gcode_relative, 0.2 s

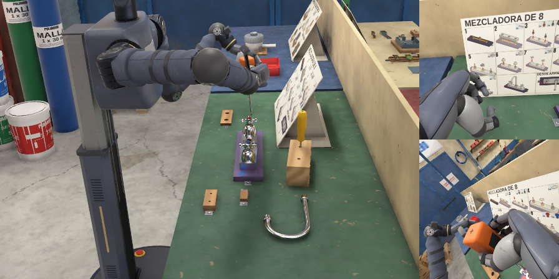R 429 101 286, -49 84 -22, 86 50 0, 36, tips 13 21 124, 21 71 126, 5 73 126, -13 73 122, -28 74 109. L 428 390 173, 15 -48 -86, -95 -31 0, 11, tips 18 -29 106, 17 -66 108, 6 -43 74, -10 -40 66, -21 -39 59. Base. Camera 498 -1589 838, -11 89 -43, 99 10 -6

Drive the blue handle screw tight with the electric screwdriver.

T1 G91 G1 X0.1 Y-0.1 Z6.6 A0.0 B0.0 C0.0 S21.1
T2 G91 G1 X0.0 Y0.0 Z0.0 A0.0 B0.0 C0.0 S10.9
